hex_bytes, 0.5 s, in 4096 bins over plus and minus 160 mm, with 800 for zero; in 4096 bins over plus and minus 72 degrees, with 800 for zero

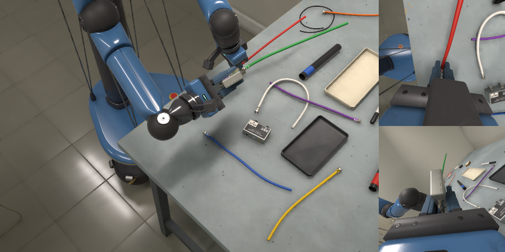R 104 717 637, 78 -5 62, 52 59 -61, 24. L 139 882 817, 25 95 16, 52 0 -86, 10. Base. Camera 932, -1 83 56, 100 1 0

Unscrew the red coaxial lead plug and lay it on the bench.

8757D47B78948048F9FDA7947FA9688037B47FFFFF800800800
